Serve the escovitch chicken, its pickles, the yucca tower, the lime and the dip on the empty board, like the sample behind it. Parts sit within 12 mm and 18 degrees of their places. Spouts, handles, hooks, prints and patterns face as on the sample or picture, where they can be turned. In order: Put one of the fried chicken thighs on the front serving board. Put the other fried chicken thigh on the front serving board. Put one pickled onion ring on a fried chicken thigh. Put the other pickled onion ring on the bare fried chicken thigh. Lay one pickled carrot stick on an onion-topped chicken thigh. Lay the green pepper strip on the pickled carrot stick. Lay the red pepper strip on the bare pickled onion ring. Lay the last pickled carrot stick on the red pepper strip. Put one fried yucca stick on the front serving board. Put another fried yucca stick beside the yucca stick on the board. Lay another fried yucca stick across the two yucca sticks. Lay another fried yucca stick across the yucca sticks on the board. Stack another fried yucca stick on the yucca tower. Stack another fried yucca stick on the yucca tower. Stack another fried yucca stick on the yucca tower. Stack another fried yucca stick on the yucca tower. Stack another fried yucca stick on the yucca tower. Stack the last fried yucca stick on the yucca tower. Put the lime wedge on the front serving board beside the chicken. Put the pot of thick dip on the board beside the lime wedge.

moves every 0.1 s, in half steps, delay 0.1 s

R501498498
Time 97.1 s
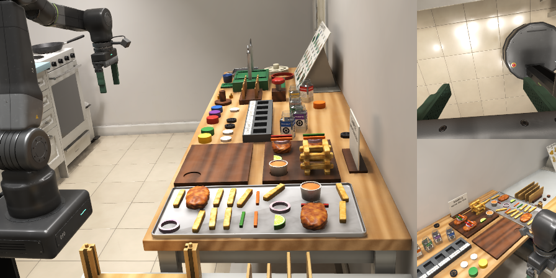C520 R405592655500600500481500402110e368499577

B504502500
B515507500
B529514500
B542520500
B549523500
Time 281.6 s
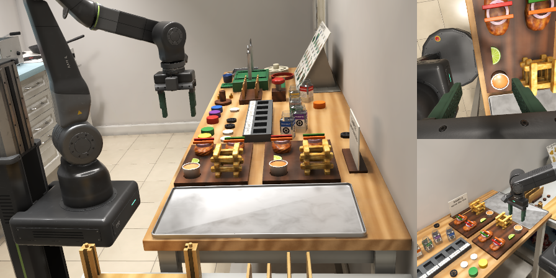C520 R469601582500600500598500481075e393496557

done
